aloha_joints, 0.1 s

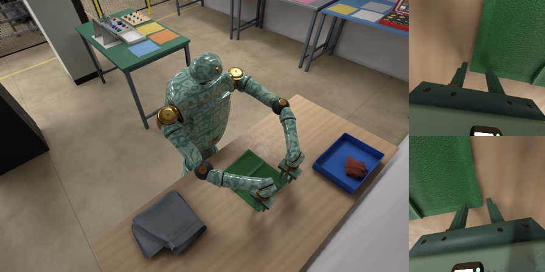R joints 74 9 -68 50 94 -107 -20, 603 -109 835, -1 -1 -100, 100 4 -1, 42. L joints 87 14 -100 55 114 -88 -21, 596 127 832, -1 1 -100, -100 -1 1, 42. Torso joints 309. Base. Camera 838 -603 1975, -53 40 -75, 66 75 -6
[1.525, 0.246, -1.754, 0.966, 1.998, -1.535, -0.371, 0.38, 1.292, 0.152, -1.193, 0.881, 1.646, -1.866, -0.355, 0.39, 0.309, 0.000, 0.000, 0.000]

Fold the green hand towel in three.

[1.508, 0.229, -1.748, 0.921, 1.999, -1.534, -0.400, 0.38, 1.288, 0.130, -1.192, 0.827, 1.631, -1.842, -0.393, 0.39, 0.309, 0.000, 0.000, 0.000]
